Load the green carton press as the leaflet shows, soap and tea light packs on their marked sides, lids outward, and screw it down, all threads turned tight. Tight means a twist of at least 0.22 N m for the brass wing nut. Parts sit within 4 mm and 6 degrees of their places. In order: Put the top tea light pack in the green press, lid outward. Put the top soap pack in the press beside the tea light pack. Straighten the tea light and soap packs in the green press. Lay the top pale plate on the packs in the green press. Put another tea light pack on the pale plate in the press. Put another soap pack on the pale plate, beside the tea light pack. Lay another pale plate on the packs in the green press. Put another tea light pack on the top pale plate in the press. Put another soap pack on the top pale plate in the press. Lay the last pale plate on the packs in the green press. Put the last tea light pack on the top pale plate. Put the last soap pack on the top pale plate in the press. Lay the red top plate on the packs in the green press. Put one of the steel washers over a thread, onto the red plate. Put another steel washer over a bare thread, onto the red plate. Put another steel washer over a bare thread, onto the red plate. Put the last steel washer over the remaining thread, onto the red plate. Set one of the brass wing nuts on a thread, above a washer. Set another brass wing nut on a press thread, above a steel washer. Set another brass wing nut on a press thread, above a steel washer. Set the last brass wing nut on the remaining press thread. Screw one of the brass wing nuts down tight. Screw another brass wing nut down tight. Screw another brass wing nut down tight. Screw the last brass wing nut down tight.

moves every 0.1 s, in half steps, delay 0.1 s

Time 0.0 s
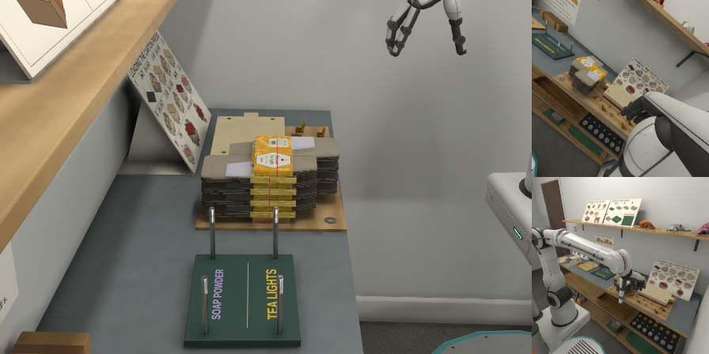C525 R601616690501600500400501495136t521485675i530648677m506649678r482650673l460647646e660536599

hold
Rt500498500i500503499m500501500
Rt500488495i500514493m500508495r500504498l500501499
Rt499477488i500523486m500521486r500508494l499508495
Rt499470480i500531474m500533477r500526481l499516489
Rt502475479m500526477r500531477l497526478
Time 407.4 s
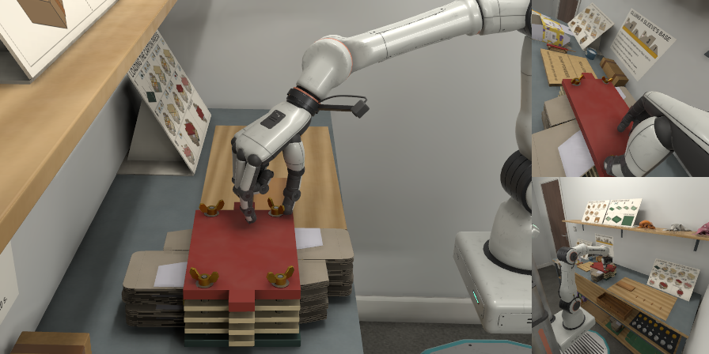C525 R502653547496600497416495445038t522522678i522600678m509562606r486557594l470556585e629570591

R484500487t507545489
hold
Rt506546488
R486498487
R493498489t505546488
R500498492
R503494495t505544488
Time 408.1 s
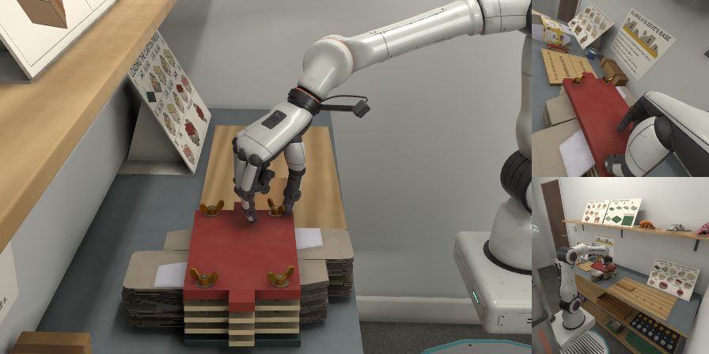C525 R503653548496600497416495445033t521527677i522600678m509562606r486557594l470556585e630570591

R503488497
R499478496
R493464496
R475452498
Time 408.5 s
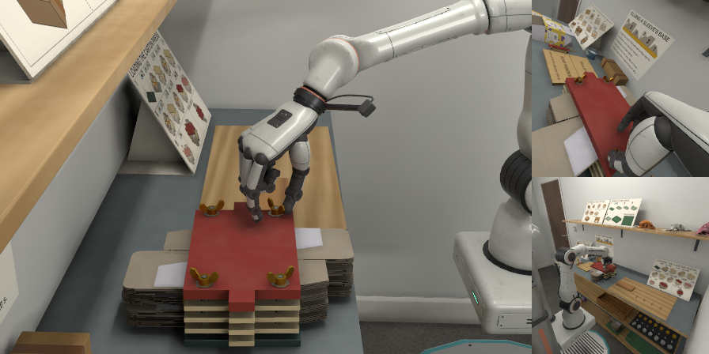C525 R505651549495600496416494446025t521535676i522600678m509562606r486557594l470556585e633570591

R453452504t506533490
R423472515t503523493
R406498528t497481507
R395500533t495470509
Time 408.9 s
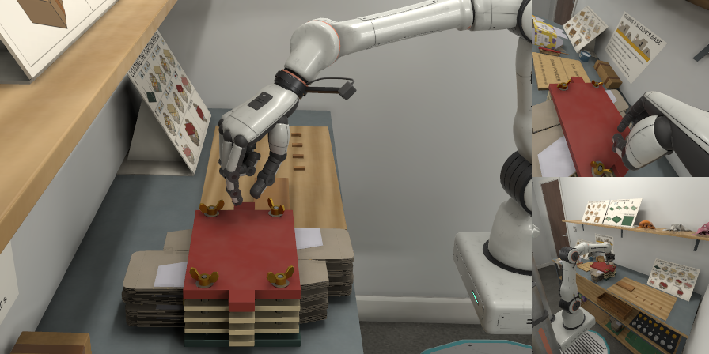C525 R490646552495600496416494446001t525559670i522600678m509562606r486557594l470556585e620572590

R403498533t496474507
R422498526
R445498518
R471498509
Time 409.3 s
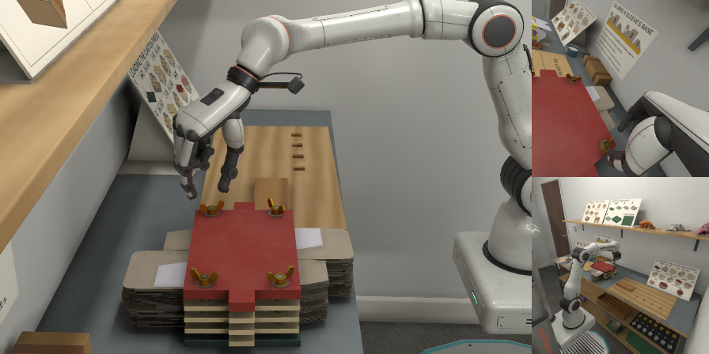C525 R472646557496600496416495446026t521534677i522600678m509562606r486557594l470556585e603578590

Rt500499500
hold
hold
R499510494500500502500
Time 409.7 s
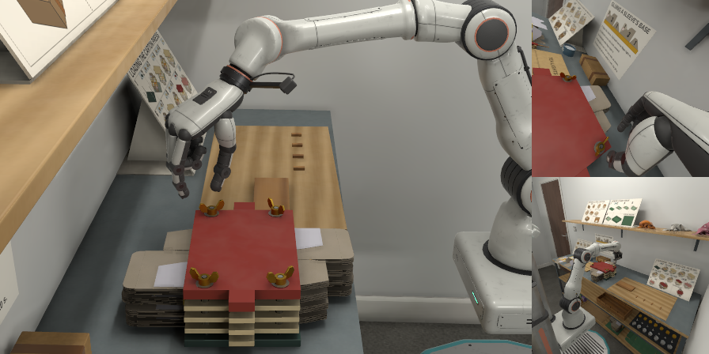C525 R471646558495600496416494446027t521533677i522600678m509562606r486557594l470556585e603578590

R495524489
R496532491
R501530498
R506518500
